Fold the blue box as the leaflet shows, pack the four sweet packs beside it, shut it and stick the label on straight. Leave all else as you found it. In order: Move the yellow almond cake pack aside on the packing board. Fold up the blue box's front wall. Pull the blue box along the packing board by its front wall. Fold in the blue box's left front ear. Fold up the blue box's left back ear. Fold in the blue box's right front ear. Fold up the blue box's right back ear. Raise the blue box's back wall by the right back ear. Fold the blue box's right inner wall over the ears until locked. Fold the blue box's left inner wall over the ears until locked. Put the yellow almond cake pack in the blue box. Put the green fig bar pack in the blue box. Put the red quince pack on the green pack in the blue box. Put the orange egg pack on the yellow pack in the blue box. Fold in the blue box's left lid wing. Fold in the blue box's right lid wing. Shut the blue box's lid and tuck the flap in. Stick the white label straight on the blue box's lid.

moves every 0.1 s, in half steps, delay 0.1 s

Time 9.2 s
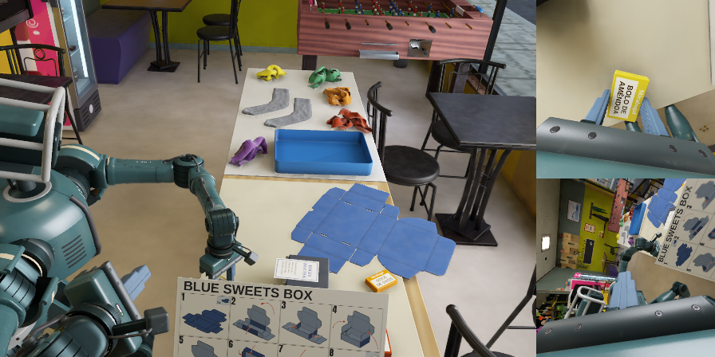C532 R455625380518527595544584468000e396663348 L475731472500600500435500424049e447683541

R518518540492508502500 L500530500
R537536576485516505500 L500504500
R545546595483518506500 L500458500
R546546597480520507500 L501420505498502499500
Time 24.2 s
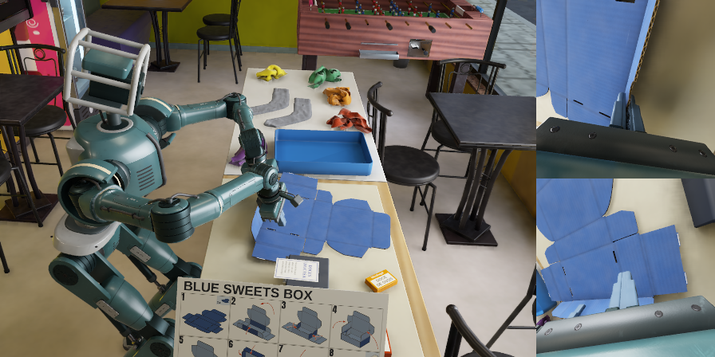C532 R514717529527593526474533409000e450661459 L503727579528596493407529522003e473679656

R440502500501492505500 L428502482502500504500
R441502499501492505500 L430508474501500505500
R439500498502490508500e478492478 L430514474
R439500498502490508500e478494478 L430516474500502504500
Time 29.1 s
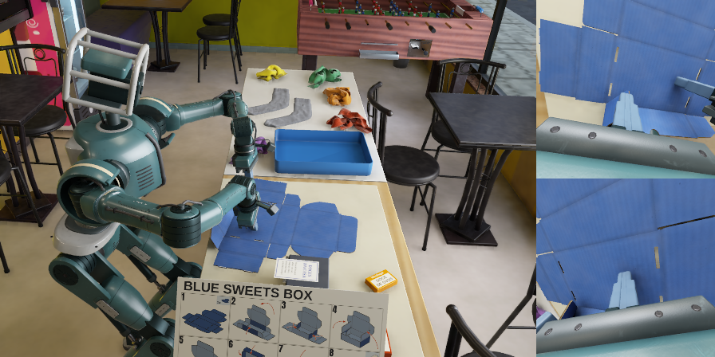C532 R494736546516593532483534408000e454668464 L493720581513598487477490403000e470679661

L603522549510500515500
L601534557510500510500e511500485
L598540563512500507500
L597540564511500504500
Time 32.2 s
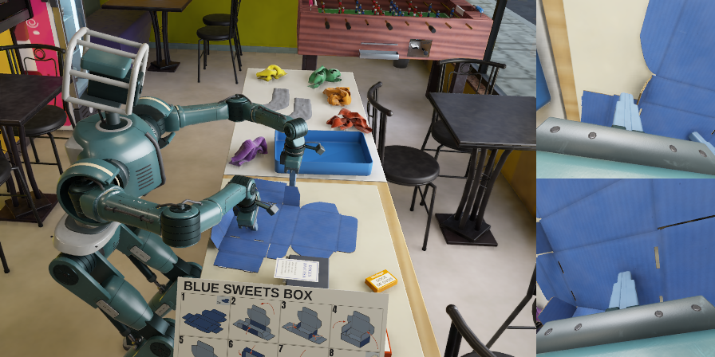C532 R494736546516593532483535408000e454668463 L525725587500600500479500402000e478678645

L500522424487500502500
L505534434490500501500
L508548449
L508550466
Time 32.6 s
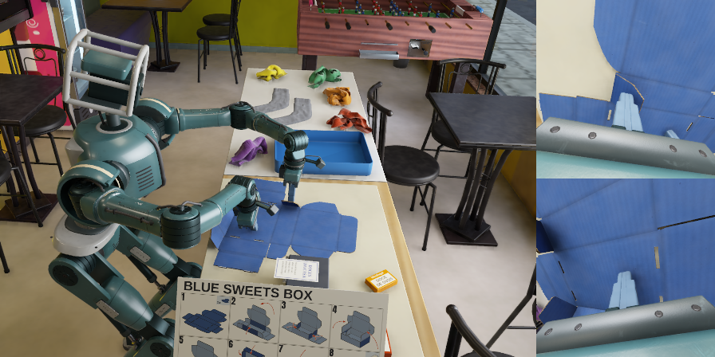C532 R494736546516593532483535408000e454669463 L525729574498600494479493402000e480681638

L505536482
L507512495
L527482506499500495500
L541464509496500491500
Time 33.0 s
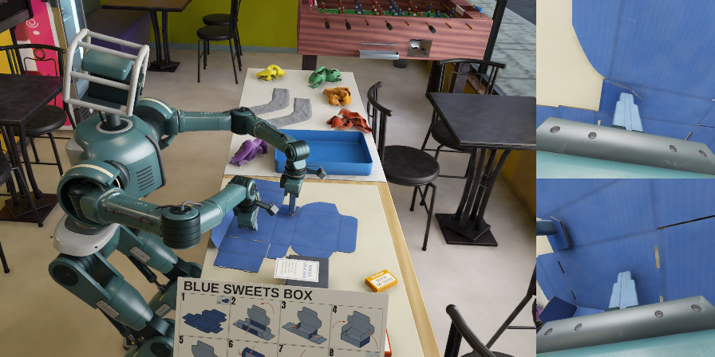C532 R494736546516593532483535408000e454669463 L526734571499600493479493402000e481684634

L526468508491500488500
L494484506485500489500
L448498503480502495500
L409506501477502503500e469516583
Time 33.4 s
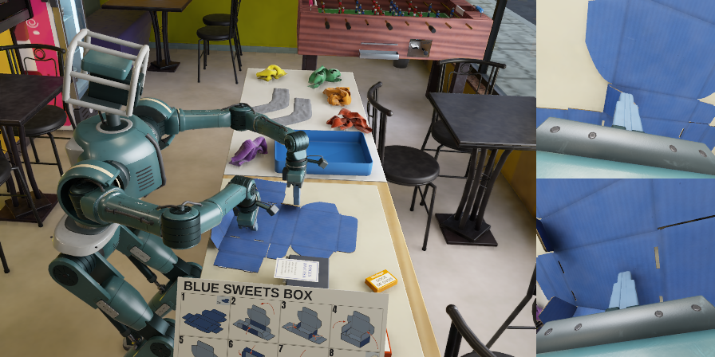C532 R494736546516593532483535408000e454669463 L528728572507599485478487403000e480682638

L392508500475502507500
L393512501477502508500
L412522501482502508500
L438532499487502506500
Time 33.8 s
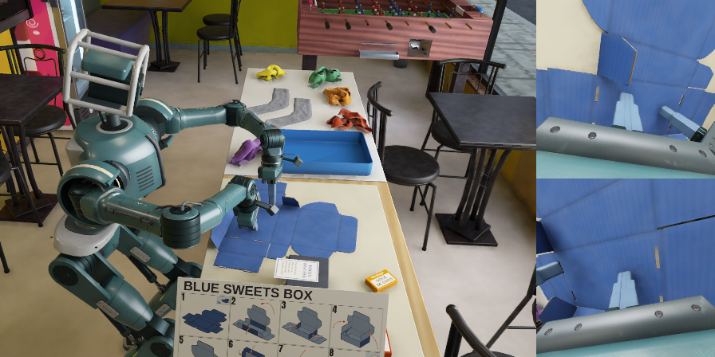C532 R494736546516593532483535408000e454669463 L505731572503595468477469408000e471688657

L468542500493502505500
L488546500
L500532500
hold
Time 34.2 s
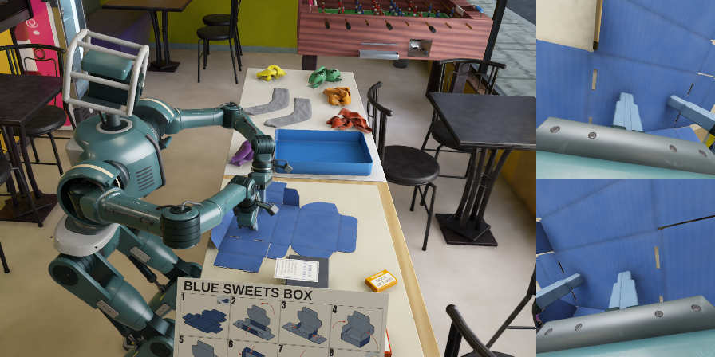C532 R494736546516593532483535408000e454669463 L500736572501593464477466409000e469691660

L503520499
hold
R497522501
R494482499 L503526499
R483438493496498502500e487458490 L503530499
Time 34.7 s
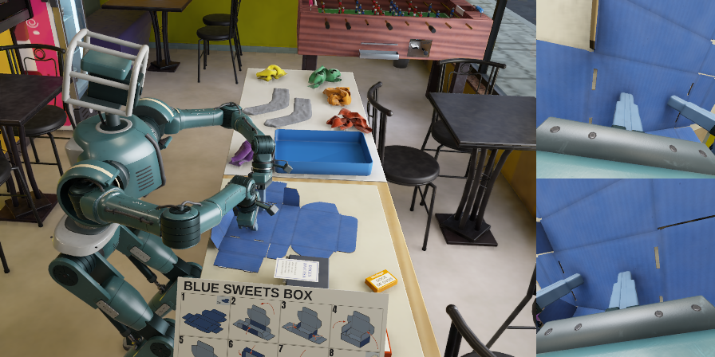C532 R494736546516593532483535408000e454669463 L500736572501593464477465409000e469691660

R460412482494498503500
R437420473490498506500
R412454464485500510500
R397480458480500511500
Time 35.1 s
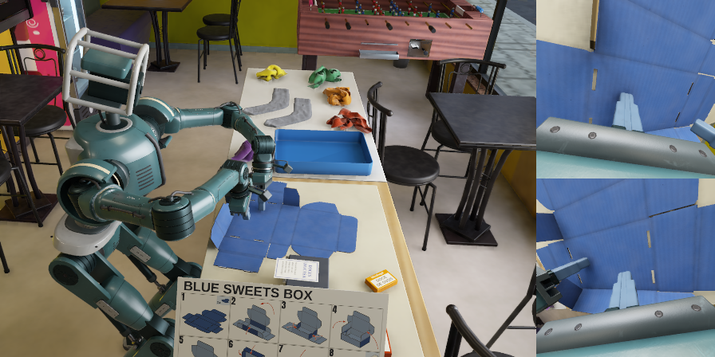C532 R486722544514595528483530406000e450660460 L500736572501593464477465409000e469691660

R388494455477502512500e469464478 L503530499
R391500456478502510500e474468485
R418526467483500509500e487488490
R451556477489500507500e504512498
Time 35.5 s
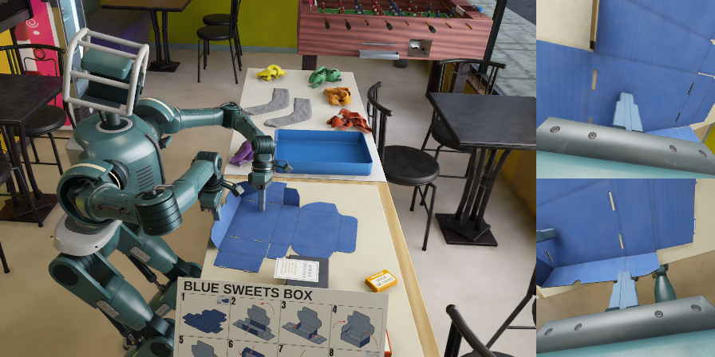C532 R462719534507599513481514403000e443652455 L500736572501593464477465409000e469691660

R491570479495500501500e507526495
R521564475497500494500
R553538468497500482500
R577516470495500472500
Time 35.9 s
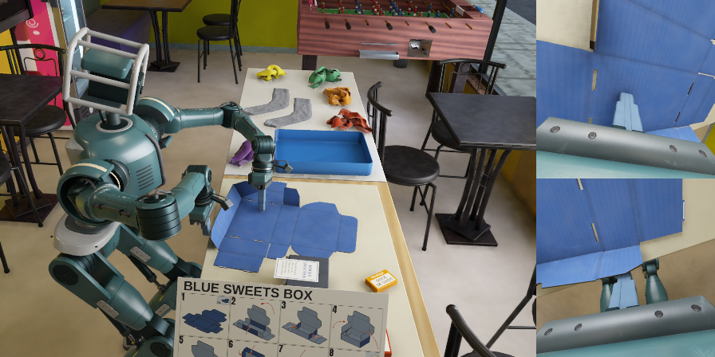C532 R460731530507599509481510402000e444656454 L500736572501593464477465409000e469691660

R590510491494502474500
R583502529496500479500
R561500562496500486500e549490567
R536502578e550488577
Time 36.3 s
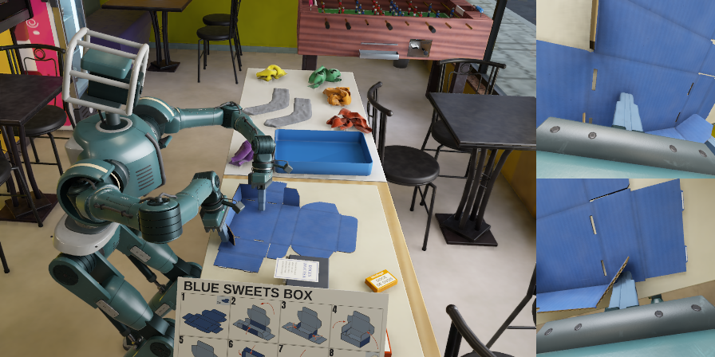C532 R475732529524597506482510402000e447658456 L500736572501593464477465409000e469691660

R500502581
R474502575
R474502545
R493494517
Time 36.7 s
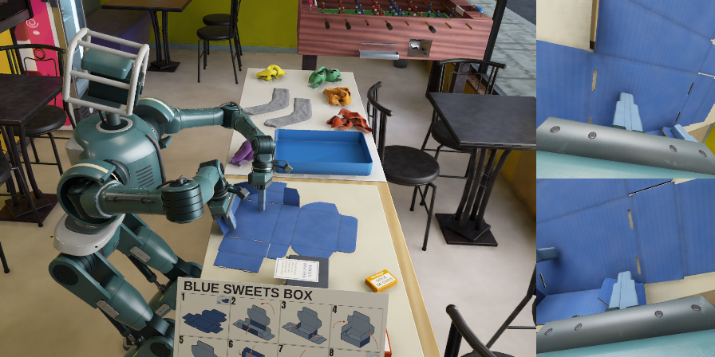C532 R477732545527596504482509402000e456656472 L500736572501593464477465409000e469691660

R518460489
R540424474
R562432455502500513500
R576468440503500527500
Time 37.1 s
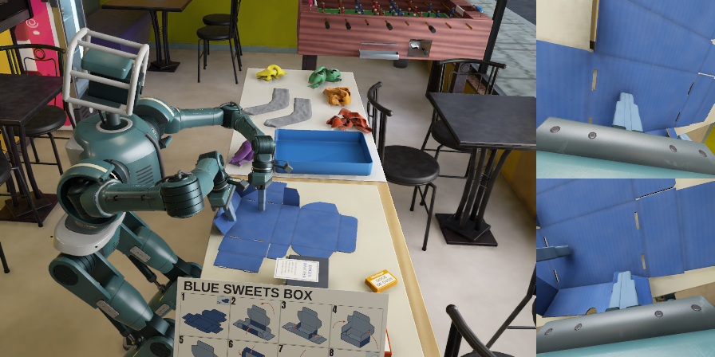C532 R480722544527596505483510402000e453652468 L500736572501593464477465409000e469691660

R582504425501500531500
R578522416500500525500
R571534407495500518500
R569540403493500512500
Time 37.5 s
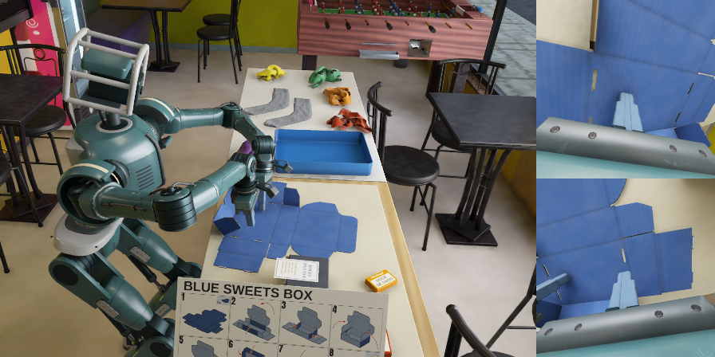C532 R494722530509599506481508402000e452658463 L500736572501593464477465409000e469691660

R569542403492500509500e500522491
R563540409491502508500
R540526442
R516512479497500501500
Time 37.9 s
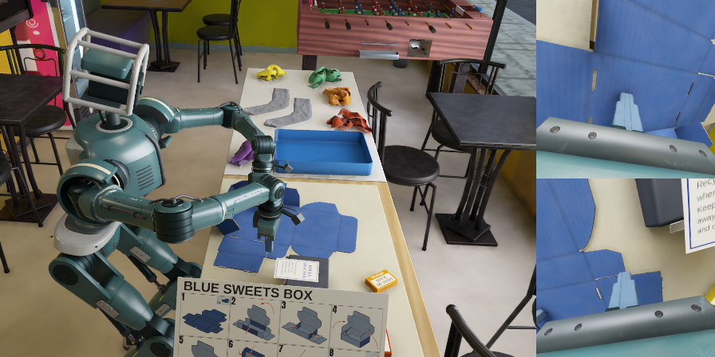C532 R507729510501600501480501402000e452663461 L500736572501593464477465409000e469691660

R504502498
hold
R502504501
R501516503
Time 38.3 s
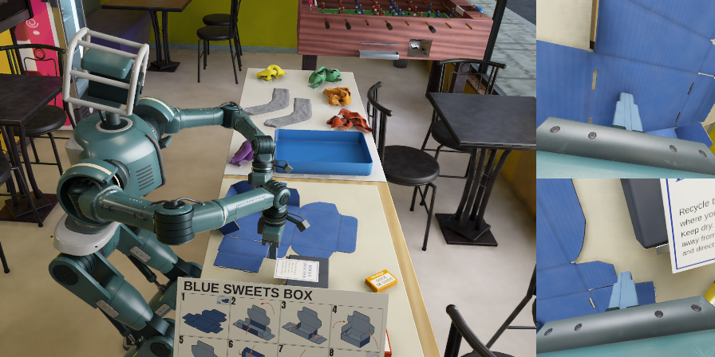C532 R508731507500600500480500402000e452664461 L500736572501593464477465409000e469691660

R500532504499500502500
R497540505497502501500
R498538508497502501500
R501524514
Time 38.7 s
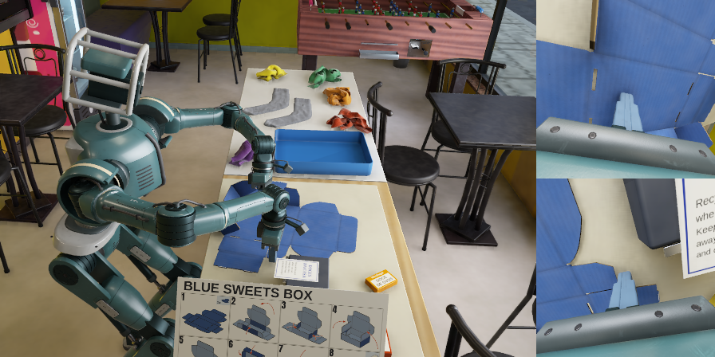C532 R508736508500600499479499402000e453666461 L500736572501593464477465409000e469691660

R504508521
R505492524
R507474520
R507458525
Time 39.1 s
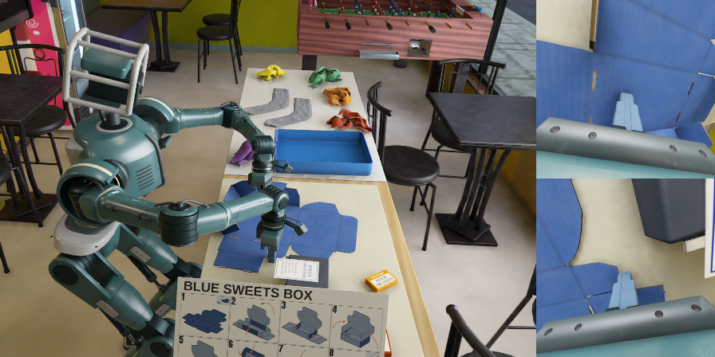C532 R508736510500600497479497402000e454666463 L500736572501593464477465409000e469691660

R510456535
R513460554
R517466572507500499500
R523484589513498498500
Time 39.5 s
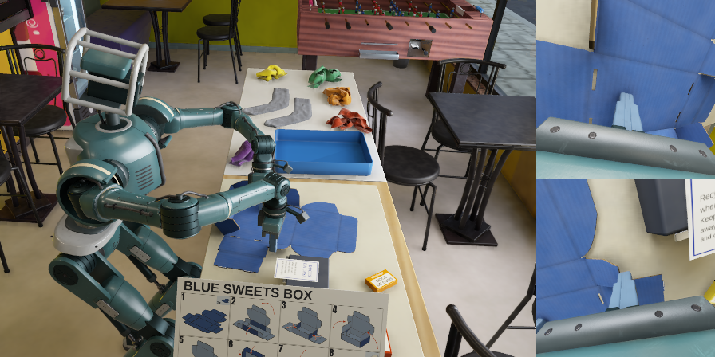C532 R508727514500600496478496402000e455662466 L500736572501594465477466409000e469691660

R526514591515498497500
R530522572514500496500e523516545
R530534561510502499500e522520547
R527548545
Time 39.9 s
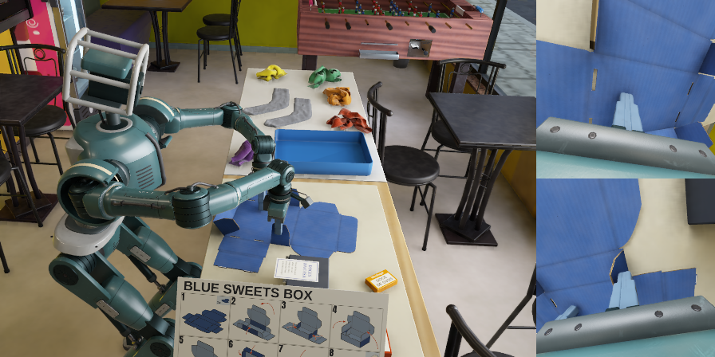C532 R513727531501600505479505402000e460664476 L500736572501593464477465409000e469691660

R523550529503500499500
R514534512
R510512503
R518484489499500497500
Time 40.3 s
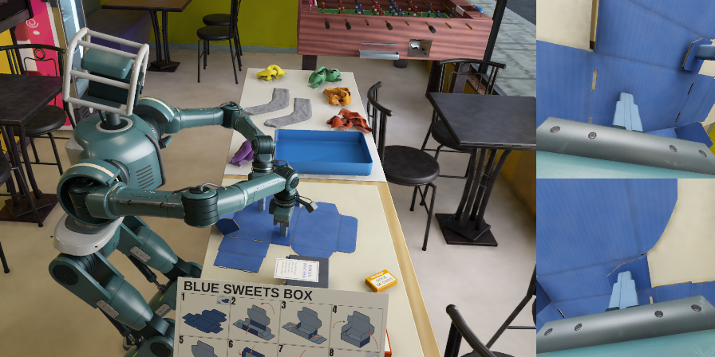C532 R517735537502600507479507403000e463669483 L500736572501593464477465409000e469691660

R531468478499500495500
R544468467496500491500
R548478460493500489500
R528490454490500497500
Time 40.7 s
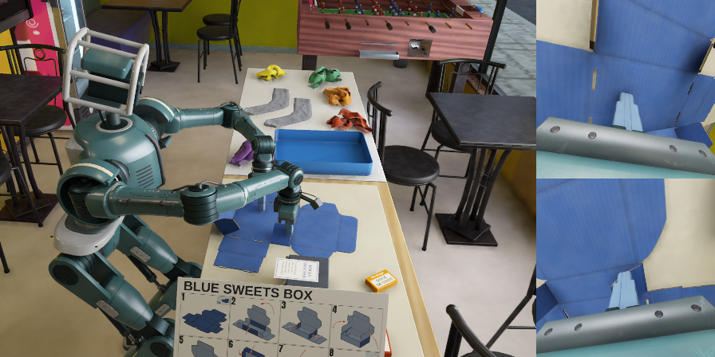C532 R522730533505600506479507402000e463667483 L500736572501593464477465409000e469691660

R502496455491500508500
R494502471
R498502487
R502504497497500501500
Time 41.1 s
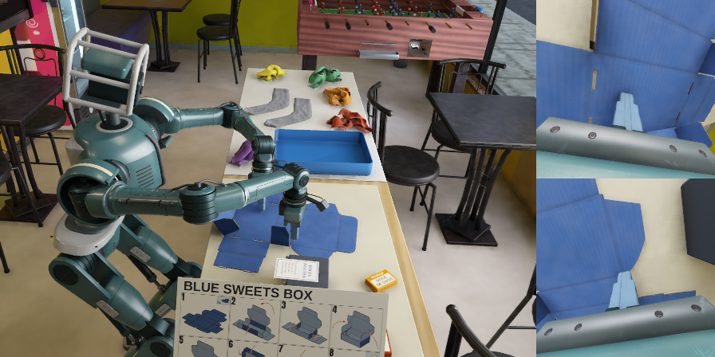C532 R525728525504600500479501402000e462666482 L500736572501593464477465409000e469691660

hold
hold
hold
hold
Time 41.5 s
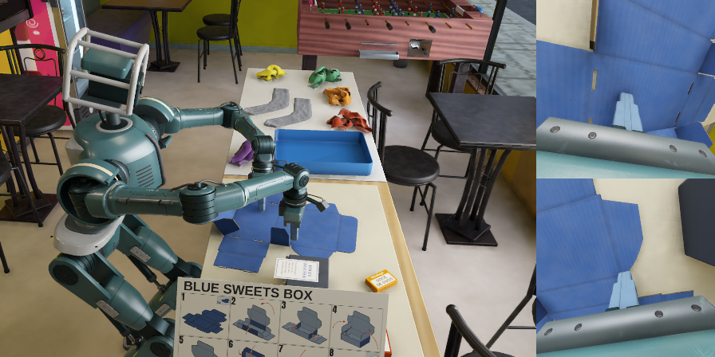C532 R524728525504600499479500402000e462666482 L500736572501593464477465409000e469691660

R504504500
R504506500
R504506500
hold
hold
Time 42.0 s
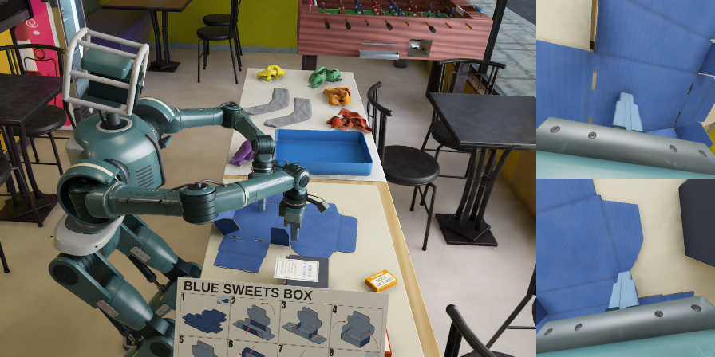C532 R525728525504600499479500402000e463666483 L500736572501593464477465409000e469691660

hold
R486496504499502497500
R469490506499502493500
R462478506499500486500
R458476508496498484500
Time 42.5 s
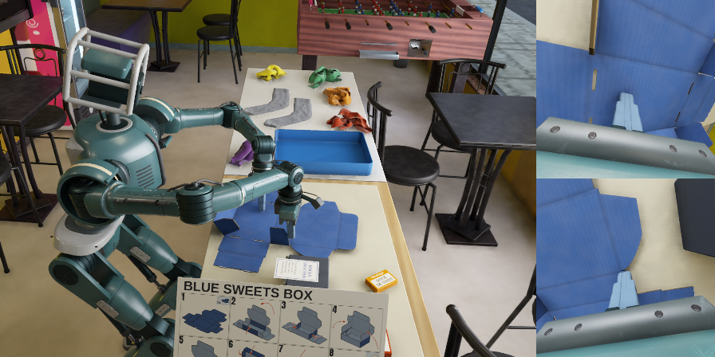C532 R521726525509600498478500402000e461664479 L500736572501593464477465409000e469691660

R454482513496500484500
R448488514497500485500e478466474
R446498513496500486500
R446506513496498486500
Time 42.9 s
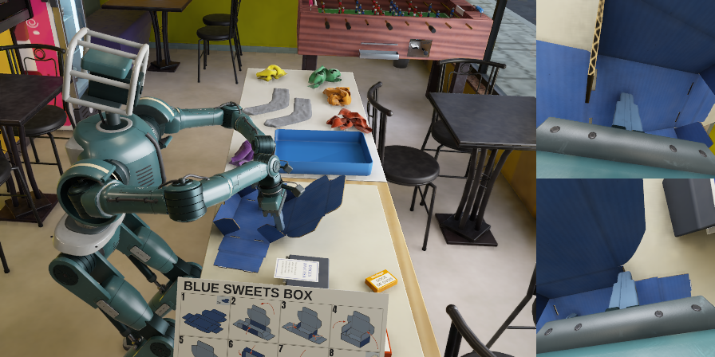C532 R513720528524597495478501402000e456656472 L500736572501593464477465409000e469691660

R447516511496500486500
R447524511496500486500
R453532510496500484500
R460536509497500485500 L502524501502498501536
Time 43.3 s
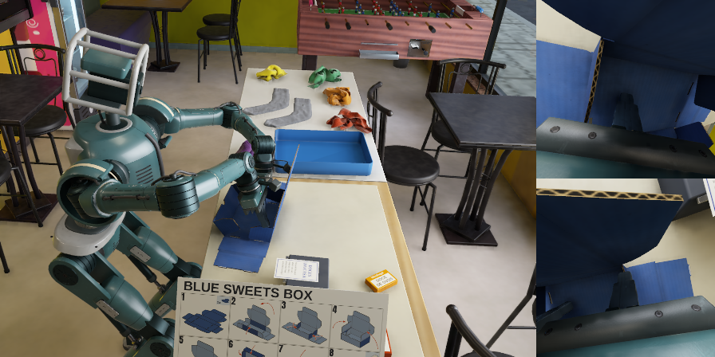C532 R501721531538592492479500402000e453651469 L500736572501593464477465409000e469691660

R476530505498500492500 L498488503
L497446510503498499500
L494420527510496487500
L491416532513494473500
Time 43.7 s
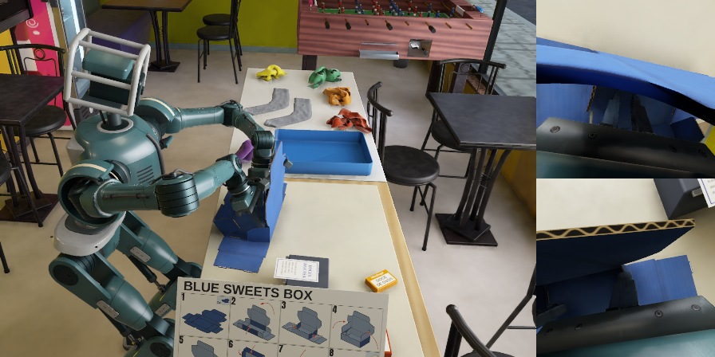C532 R500721531545589490478500402000e452650469 L499727574504594466477468408027e469687662

L491448543520492461500
L493476549526490455500
R484528504501498510500 L492492551528488451500
L494496547524490454500e486480517
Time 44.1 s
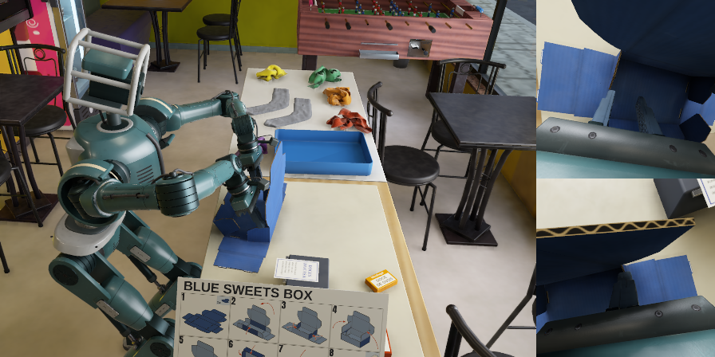C532 R500721531545589490478501402000e452650469 L497719584535592483477491403036e466681667

L497498530515494469500e491486511
L499498513e497496501
hold
hold
